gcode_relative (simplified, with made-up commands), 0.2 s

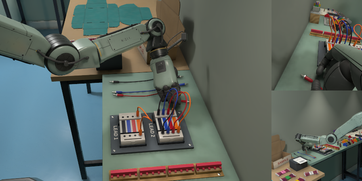R 740 161 15, 40 -10 -91, -23 -97 0, 6, tips 22 38 129, 24 75 131, 8 52 89, -13 49 80. Base. Camera 516 -525 633, 8 77 -64, 100 -9 1

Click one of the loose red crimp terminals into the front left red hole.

G91 G1 X4.7 Y-1.2 Z-1.1 A0.0 B0.0 C0.0 S5.9
